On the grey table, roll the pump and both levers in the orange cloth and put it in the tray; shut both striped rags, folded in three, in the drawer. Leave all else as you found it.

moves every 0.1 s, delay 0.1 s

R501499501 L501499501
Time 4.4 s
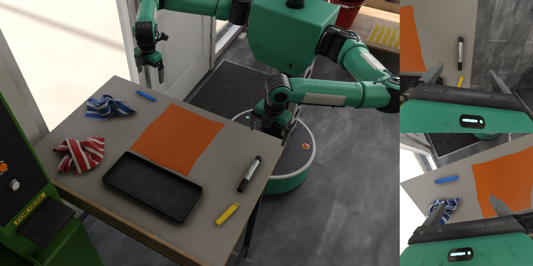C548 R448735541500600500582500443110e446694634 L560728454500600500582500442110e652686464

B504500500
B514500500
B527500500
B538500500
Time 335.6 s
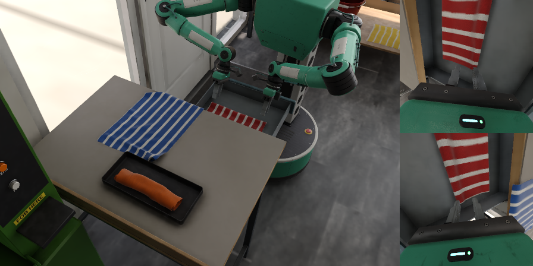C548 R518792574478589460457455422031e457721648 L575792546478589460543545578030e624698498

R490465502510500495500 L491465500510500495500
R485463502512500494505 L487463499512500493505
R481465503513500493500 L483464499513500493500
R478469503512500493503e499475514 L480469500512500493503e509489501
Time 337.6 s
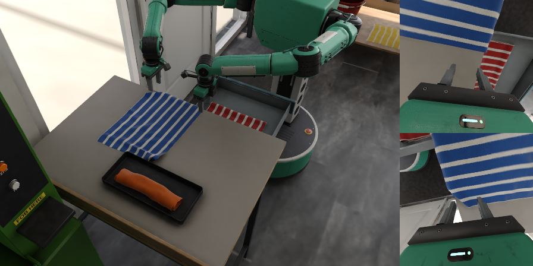C548 R443765557500600499452499412052e456702650 L500765524500600499549501587052e592695516

R467511486501500500500 L466512486
R475508489 L474510490500499500500
R487503494 L487505495
L497501498
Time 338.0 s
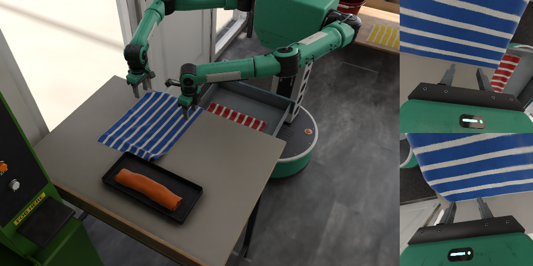C548 R431770552501600500452500413052e457704642 L488769520500600501548499588052e581702527

hold
hold
hold
hold
R501508500 L500508500
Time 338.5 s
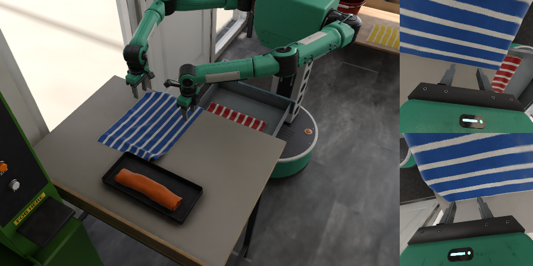C548 R432769552500600500452500412052e457704642 L488769519500600500548500588052e581702527

R501517500 L499517500
R500522500 L498522501
R500521500 L498521501
R501517500 L500518501
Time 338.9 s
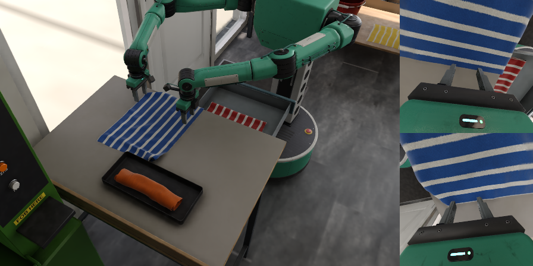C548 R431777551500600500452500412052e457708641 L487777519500600500548500588052e579708529

R502512501 L501512500
R502508501 L502508500
R501505500 L502505501
R501502500 L502503501
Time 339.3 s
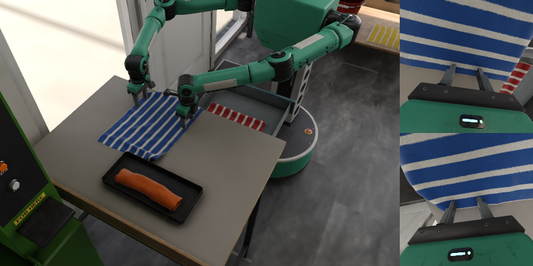C548 R431782551500600500452500413052e457710641 L486782519500600500548500588052e578710530

hold
hold
R501502500500500500497 L502503501500500500497
R501502500500500500492 L502502501500500500492
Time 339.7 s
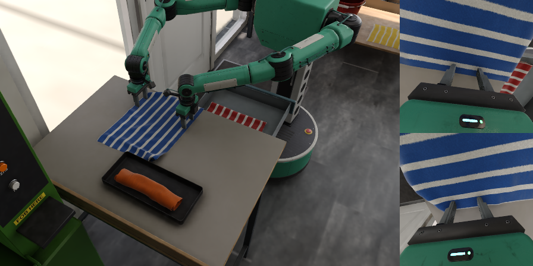C548 R431782551500600500452500412051e458710640 L486782519500600500548501588051e578711530

hold
R501502501500500500497 L502502501500500500497
hold
hold
